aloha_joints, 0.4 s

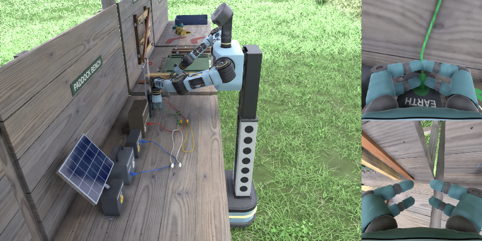R joints 38 101 -70 134 22 -56 -8, 419 -445 146, 61 -35 -71, 32 93 -18, 25, tips 19 -20 109, 19 21 109, -19 21 109, -19 -21 110. L joints 67 -11 -89 44 69 -77 -24, 499 -81 30, 2 -1 -100, -15 99 -1, 0, tips 19 5 106, 19 -5 106, -19 -9 106, -19 12 107. Torso joints 786. Base. Camera 210 1732 977, 6 -87 -49, -100 -5 -4
[1.169, -0.199, -1.545, 0.760, 1.204, -1.341, -0.427, 0.00, 0.019, 0.005, 0.106, 0.019, -0.005, 0.106, -0.019, -0.009, 0.106, -0.019, 0.012, 0.107, 0.671, 1.762, -1.216, 2.337, 0.376, -0.980, -0.138, 0.23, 0.019, -0.020, 0.109, 0.019, 0.021, 0.109, -0.019, 0.021, 0.109, -0.019, -0.021, 0.110, 0.786, 0.000, 0.000, 0.000]

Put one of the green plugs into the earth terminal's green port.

[1.165, -0.163, -1.546, 0.840, 1.195, -1.358, -0.386, 0.00, 0.019, -0.009, 0.093, 0.019, 0.014, 0.085, -0.019, 0.009, 0.085, -0.019, -0.010, 0.085, 0.671, 1.765, -1.217, 2.341, 0.374, -0.981, -0.136, 0.23, 0.019, -0.020, 0.109, 0.019, 0.021, 0.109, -0.019, 0.021, 0.109, -0.019, -0.022, 0.110, 0.786, 0.000, 0.000, 0.000]
